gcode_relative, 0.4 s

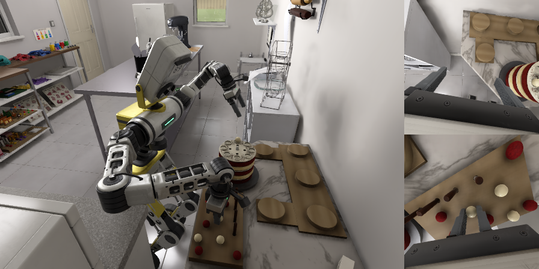R 457 -273 45, 0 0 -100, -1 -100 0, 23. L 374 260 198, 50 4 -87, 9 -100 0, 110. Base. Camera 602 -732 676, -35 77 -53, 91 41 0

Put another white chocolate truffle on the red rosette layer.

T1 G91 G1 X7.1 Y58.0 Z49.1 A0.0 B0.0 C0.0 S22.2
